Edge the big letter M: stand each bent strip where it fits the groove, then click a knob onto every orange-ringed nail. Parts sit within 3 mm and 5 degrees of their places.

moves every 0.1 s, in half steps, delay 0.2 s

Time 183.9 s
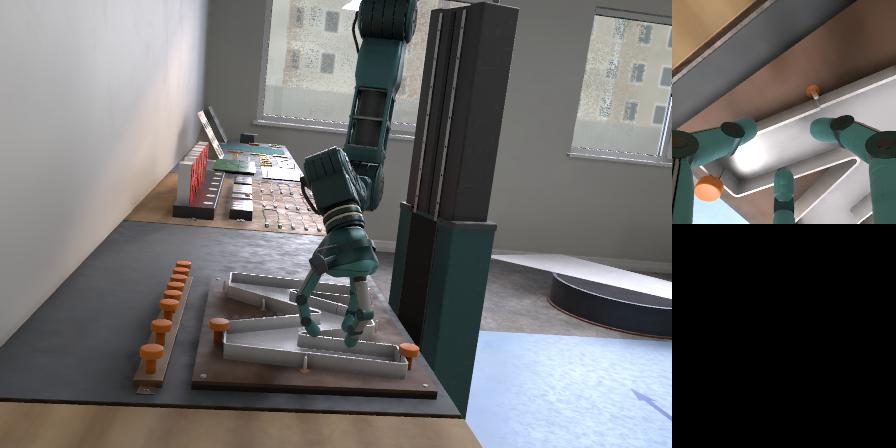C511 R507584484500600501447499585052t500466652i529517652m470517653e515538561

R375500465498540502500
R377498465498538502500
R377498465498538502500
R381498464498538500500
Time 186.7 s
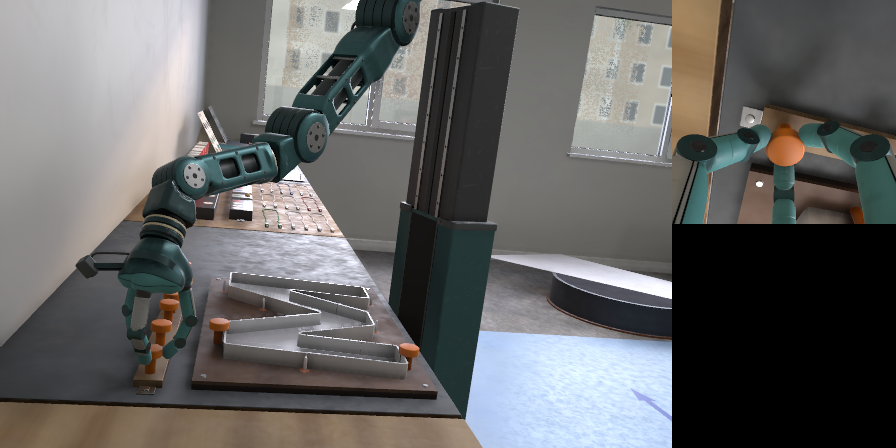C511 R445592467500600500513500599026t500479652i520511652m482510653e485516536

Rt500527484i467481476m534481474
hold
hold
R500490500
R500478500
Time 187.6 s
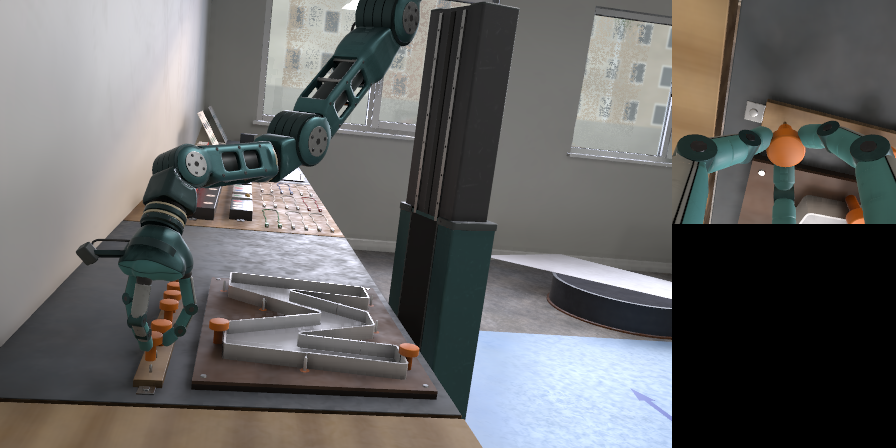C511 R445586467500600500513500599024t500481651i519511652m483510652e486517537

R500486500
R500496500502500500500
hold
hold
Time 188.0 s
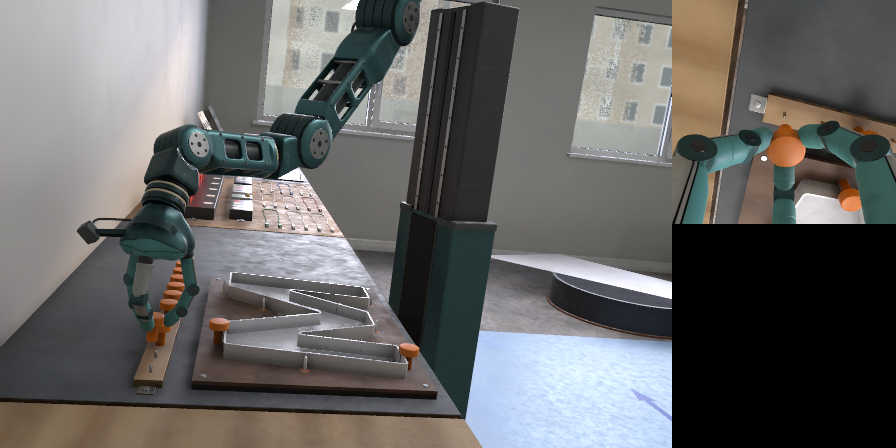C511 R445580467500600500513500599024t500481651i519511652m483510652e486518538

R512500503500494500500
R527500507500486500500
R552500514500472500500
R575500519500458500500
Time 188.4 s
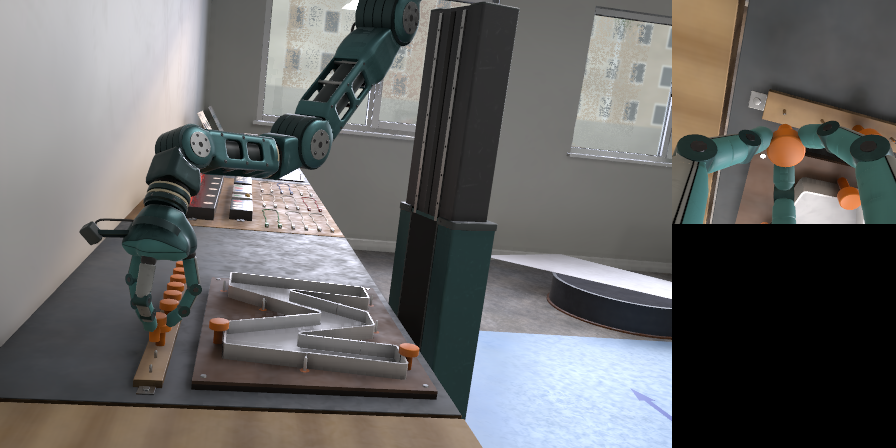C511 R447580467499600500510500600024t500481651i519511652m483510652e487518538

R598502526500446500500t500528483i464480472m536480472
R613500531500440500500t500531480i461478468m539478467
R619500532502436500500t500534476i458476462m542476461
R619500530502436500500t500536475i457475459m543476458
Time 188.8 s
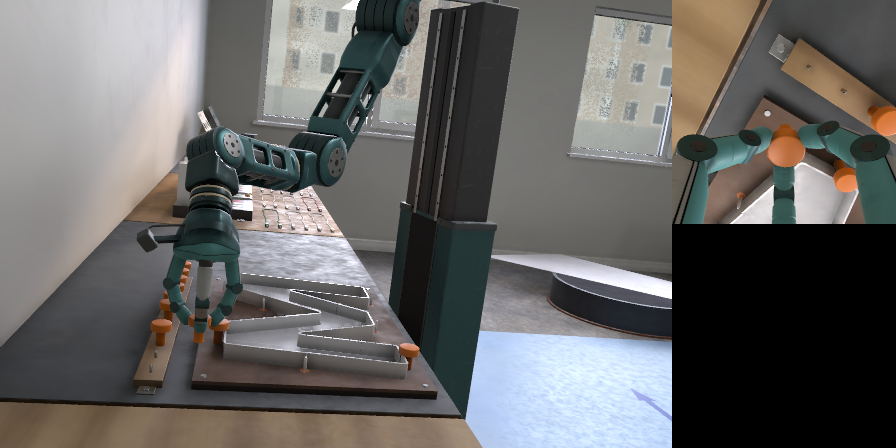C511 R464580472499600500476500597024t500481651i519511651m483510652e494526544

R612502529502438498500m543476458
R604504528502442498500
R583510522502454498500
R560516517500468498500
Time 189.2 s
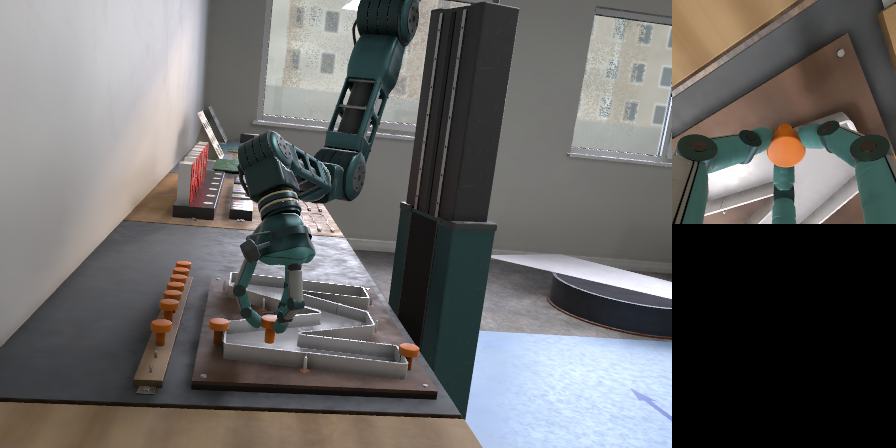C511 R489581478498600500435499576023t500481651i519511651m483510652e505533551

R533520508500482498500t500533477i458476463m542477462
R512518503502492500500t500529482i463479470m537480470
R502510500t500526485i466481475m534482475
Ri466481475m534482475
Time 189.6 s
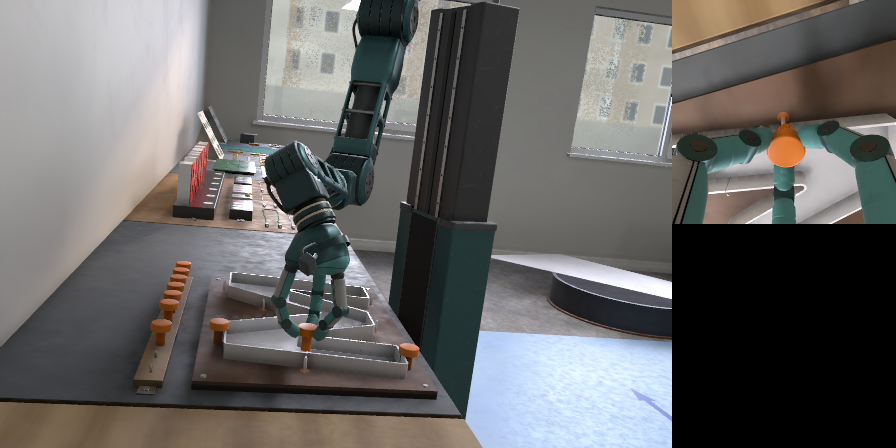C511 R500584481499600500421499561023t500481651i519511651m483510652e509535554

Ri466481475m534482475
hold
R500500502
R500504502
R500506500498500498500
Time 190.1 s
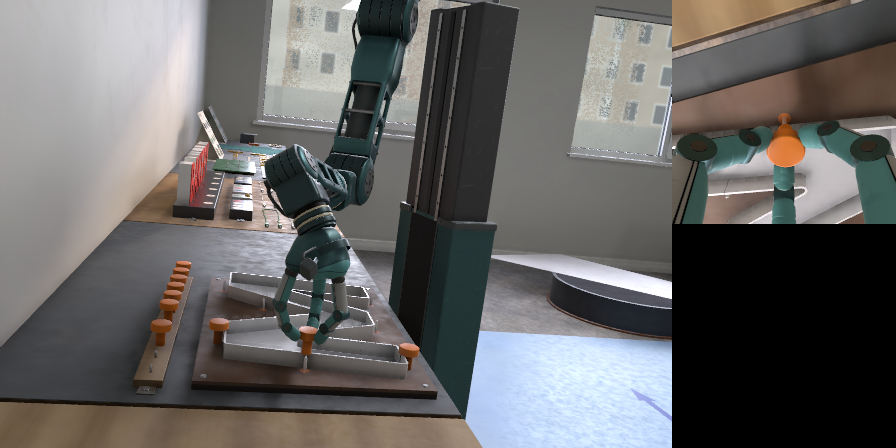C511 R500585481499600500420499560024t500481651i519511651m483510652e509535553

R500510500t500526485i466481475m534482475
R500514500i466481475m534482475
R500520500i466481475m534482475
R500524500i466481475m534482475
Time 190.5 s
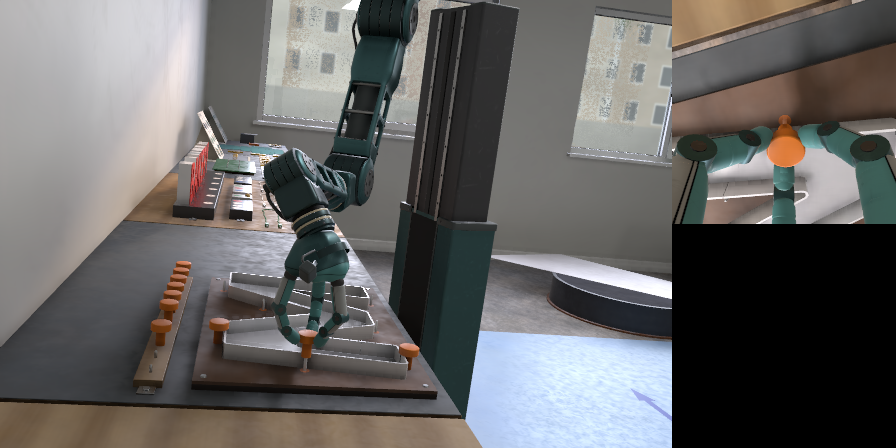C511 R500587481499600499420500561024t500481651i519511651m483510652e510535554

R500524500i466481475m534482475
R500524500i466481475m534482475
R500522500i466481475m534482475
R500524502t500527483i464480472m536481472
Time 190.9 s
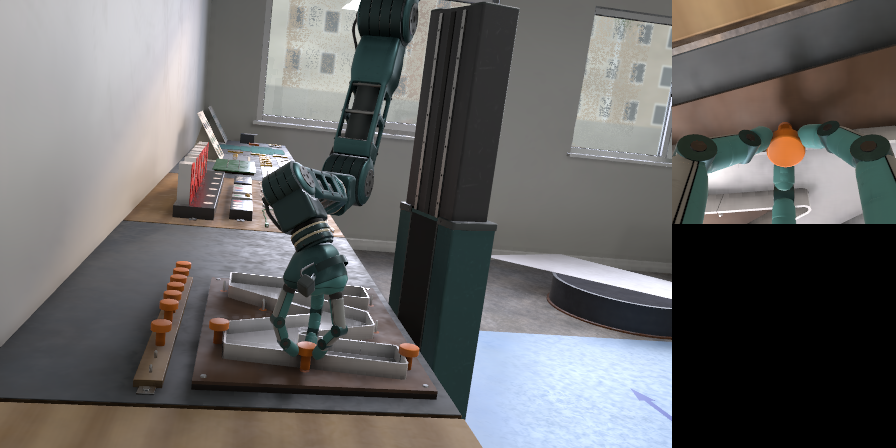C511 R500592481499600499420500561024t500481651i519511651m483510652e510535554

R500530502t500531480i461478467m540479467
R500534500t500535476i459476463m542476461
R500534500t500536475i457475461m543475459
hold
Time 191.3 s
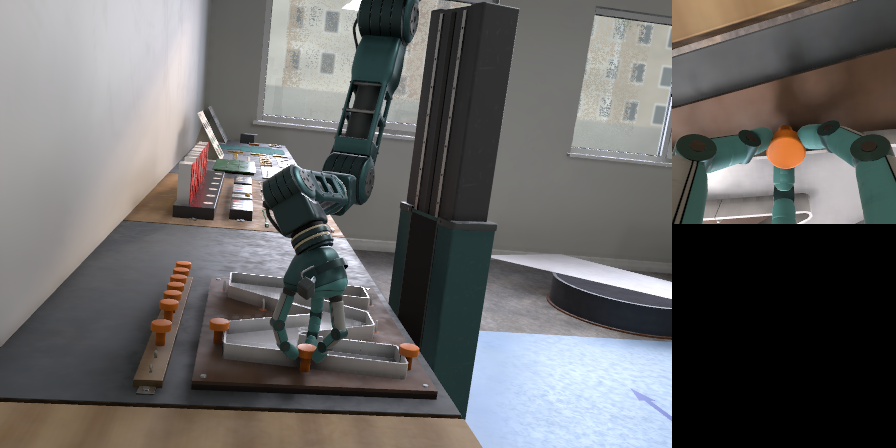C511 R500592481499600498420501561023t500481651i519511651m483510651e509535554

hold
R500520500
R500508500
R500502500
R500496500
